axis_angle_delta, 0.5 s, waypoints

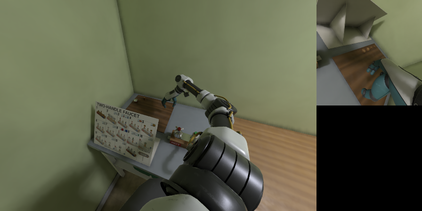R 398 -580 128, 0 0 -100, 72 70 0, 50, tips 15 15 124, 24 79 125, 6 79 125, -10 40 66, -22 40 59. Base. Head -48 42. Camera 54 -69 689, 49 -55 -67, -74 -67 0

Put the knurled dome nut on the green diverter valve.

position: -1.0 0.0 0.3; rotation: 0.04 -0.99 -0.11 0.6; gripper: 5.0; thumb: 0.0 0.0 0.0; index: 0.0 0.0 0.0; ring: 0.0 0.0 0.0; little: 0.0 0.0 -0.1
base: 2.9 -0.5 4.5
head: 0.1 0.0
